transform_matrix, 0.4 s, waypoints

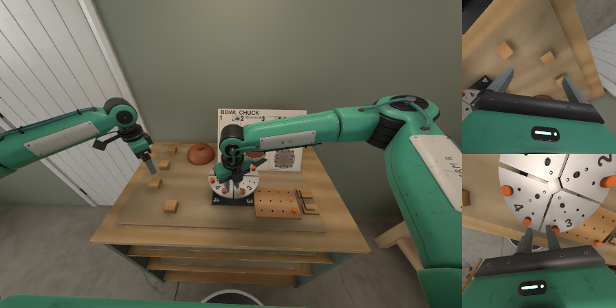R 480 14 143, 1 1 -100, 48 -88 0, 29. L 546 344 186, -1 0 -100, 70 71 0, 104. Base. Camera 140 7 604, 75 2 -66, 4 -100 0
right matrix: 0.876 0.483 0.006 0.480 0.483 -0.876 0.005 0.014 0.008 -0.002 -1.000 0.143; gripper: 0.029
left matrix: -0.714 0.700 -0.006 0.546 0.700 0.714 0.000 0.344 0.005 -0.005 -1.000 0.186; gripper: 0.104
base: 0.000 0.000 0.000

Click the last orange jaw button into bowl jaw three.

right matrix: 0.876 0.482 0.005 0.463 0.482 -0.876 0.007 -0.129 0.008 -0.004 -1.000 0.144
left matrix: -0.714 0.700 -0.007 0.546 0.700 0.714 0.003 0.342 0.007 -0.003 -1.000 0.186
